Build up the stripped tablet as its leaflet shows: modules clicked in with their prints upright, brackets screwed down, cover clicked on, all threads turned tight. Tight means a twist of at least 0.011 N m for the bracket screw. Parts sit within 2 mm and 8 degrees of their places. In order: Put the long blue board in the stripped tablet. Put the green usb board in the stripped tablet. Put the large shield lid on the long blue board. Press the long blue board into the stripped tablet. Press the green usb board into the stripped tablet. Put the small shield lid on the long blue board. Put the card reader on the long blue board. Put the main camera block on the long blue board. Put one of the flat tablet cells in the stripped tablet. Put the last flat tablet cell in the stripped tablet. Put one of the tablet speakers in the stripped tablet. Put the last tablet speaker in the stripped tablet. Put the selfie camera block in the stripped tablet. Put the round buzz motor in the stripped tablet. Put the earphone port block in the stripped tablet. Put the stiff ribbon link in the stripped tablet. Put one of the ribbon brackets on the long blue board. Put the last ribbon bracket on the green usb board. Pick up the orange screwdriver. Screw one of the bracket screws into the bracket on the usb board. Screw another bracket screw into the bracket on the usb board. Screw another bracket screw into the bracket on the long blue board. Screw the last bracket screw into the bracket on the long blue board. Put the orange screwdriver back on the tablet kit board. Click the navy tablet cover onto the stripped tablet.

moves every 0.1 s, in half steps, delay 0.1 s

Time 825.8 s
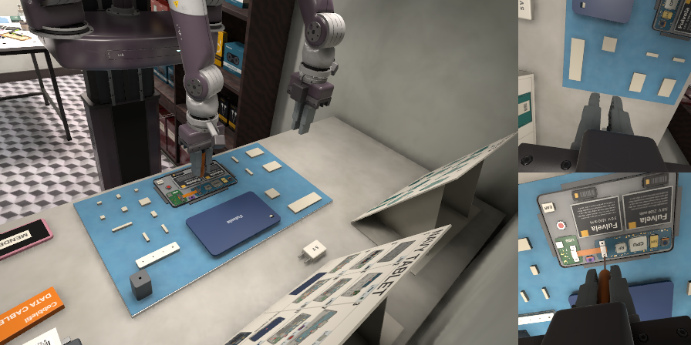C537 R480621402500600500569500573016e452499414 L540590417500600499435501576014e501488458

hold
hold
hold
R497506499
R496510500
R496508500
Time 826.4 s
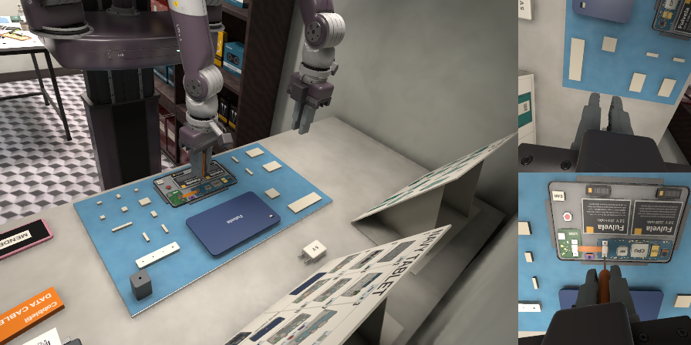C537 R480622402499600500561500580016e452500413 L540590418500600499435501576014e501488458

R496502500500508500500
R497502502500548500500
R497502502500594500500
R498502501502614499500
R498502501502618499500
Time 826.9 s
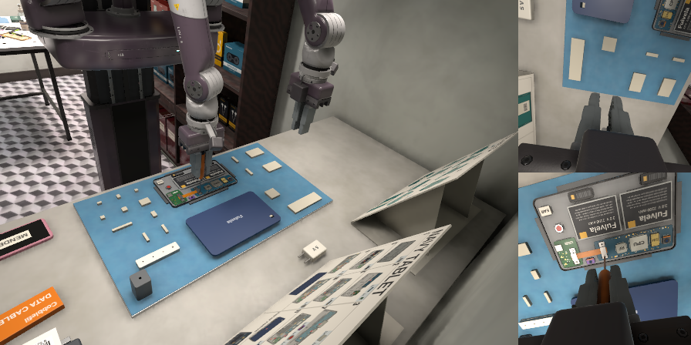C537 R480622402499600500585501553016e453500414 L540590418501600499435501576014e501488458

R498502501500618500500
R497502499500620500500
R497502499500620500500
R497502499500618500500
R497502499500618500500
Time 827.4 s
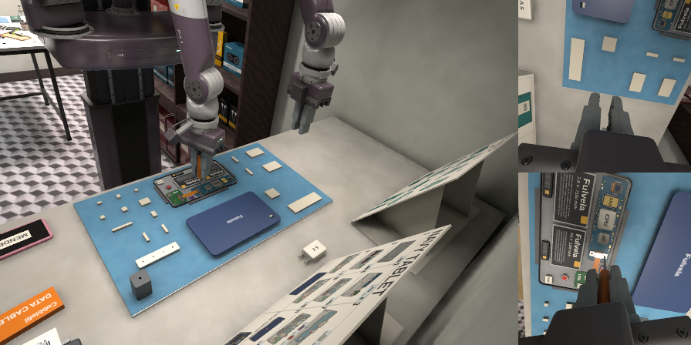C537 R480622402500600500584501446016e453500413 L540590418500600499435501576014e501488458

R496502500500620500500
R496502500500618500500
R496504500500618500500
R494504499500620500500
R494504499502620499500
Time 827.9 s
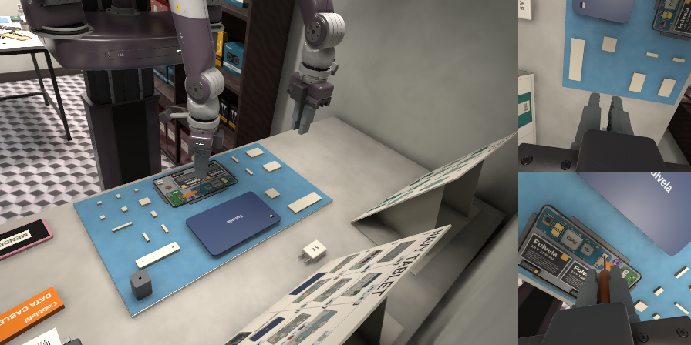C537 R481622401499600500488500401016e453501414 L540590418501600499435501576014e501488458

R494504499502618499500
R494504499500618500500
R494504499500620500500
R494504502500620500500
R494504502500620500500
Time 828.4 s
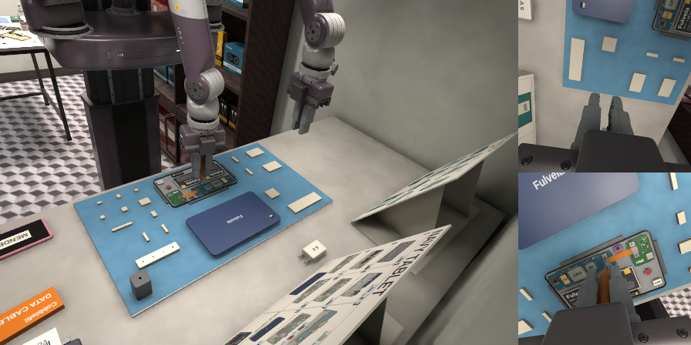C537 R480622401499600500406499467016e453501413 L540590418501600499435501576014e501488458

R494504502500618500500
R494504502499620498500
R494504502499620498500
R494504502502620499500
R494504502502620499500
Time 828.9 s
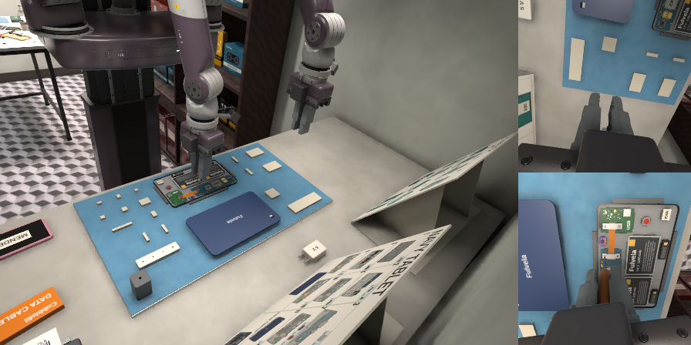C537 R480622401499600500429500571016e452500413 L540590418501600499435501576014e501488458

R494504502500620500500
R495504503500612500500
R497504502500570500500
R496502500500526500500
R496502500
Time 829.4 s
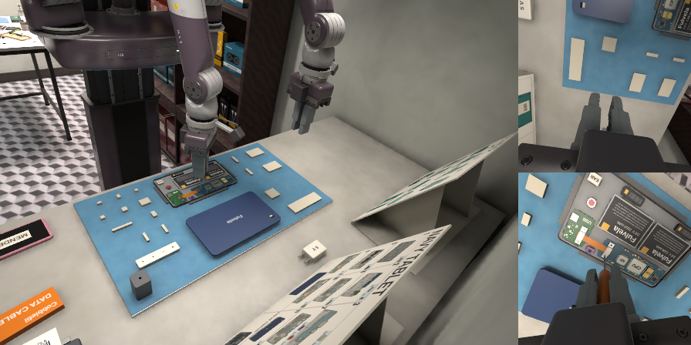C537 R480622401500600500518500598016e452500413 L540590418501600499435501576014e501488458

hold
hold
R496482500
R495466496500494500500
R494468483500468500500
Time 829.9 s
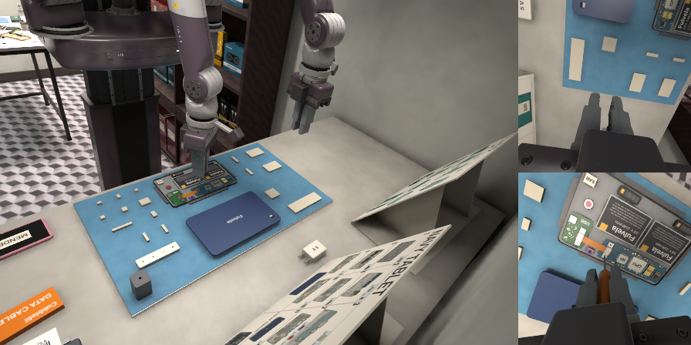C537 R480621401500600500521500598016e452499414 L540591417500600499435501576014e501488458

R491482468500440500500
R491492456500420500500
R488498448498410501500
R489500445497404499500
R489500445499402498500
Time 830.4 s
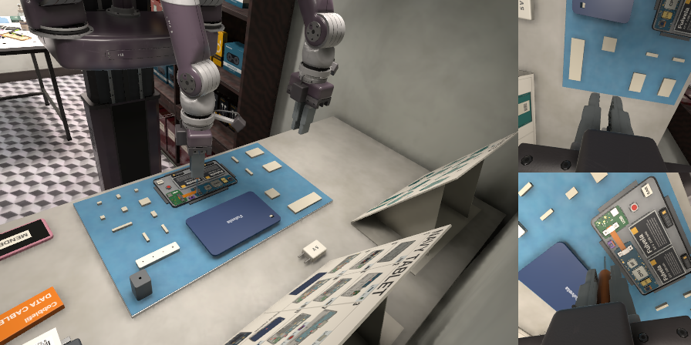C537 R478616392499600500464500593016e448496408 L540590417500600499435501576014e501488458

R488500448500404500500
R488500448498404501500
R488500448498404501500
R490500447500404500500
R489500445500404500500
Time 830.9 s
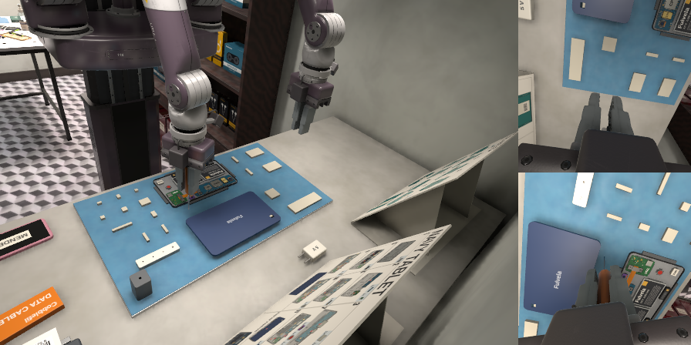C537 R476616377500600500404500528016e445499400 L540590418501600499435501576014e501488458

R487502447498404501500
R488500448497402499500
R489500450500404500500
R489500450500406500500
R488502455498412501500
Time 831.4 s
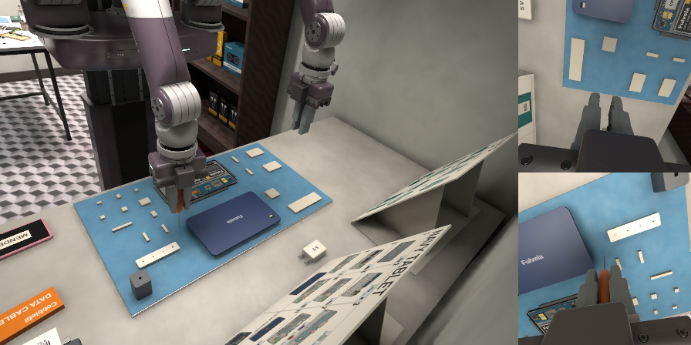C537 R474616362500600501419500441016e442502392 L540590418501600499435501576014e501488458

R490508470498440501500
R494510483499472498500
R496508493499490498500
hold
hold
